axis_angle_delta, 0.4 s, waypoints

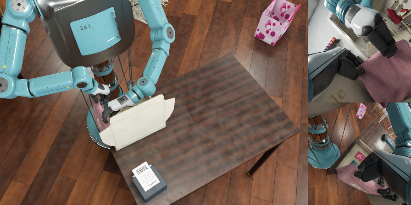R 316 -119 234, -3 -34 -94, 6 94 -34, 1, tips 15 41 123, 16 57 125, 4 56 124. L 420 -117 234, 9 -62 -78, -11 77 -62, 2, tips 15 -41 122, 19 -59 125, 4 -58 126. Base. Camera 1041 -193 1334, -46 23 -86, 48 88 -2

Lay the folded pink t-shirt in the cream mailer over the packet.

right position: 0.1 9.9 -6.1; rotation: 0.99 -0.14 -0.02 5.2; gripper: 0.0; thumb: 0.3 2.7 -1.3; index: 0.3 -2.0 -0.9; middle: 0.1 -0.9 -0.5
left position: 0.0 9.6 -6.1; rotation: 0.99 0.14 -0.01 10.7; gripper: 0.0; thumb: 0.4 -2.4 -1.2; index: 0.1 2.0 -0.9; middle: 0.1 1.0 -0.5
base: 0.0 0.0 0.0
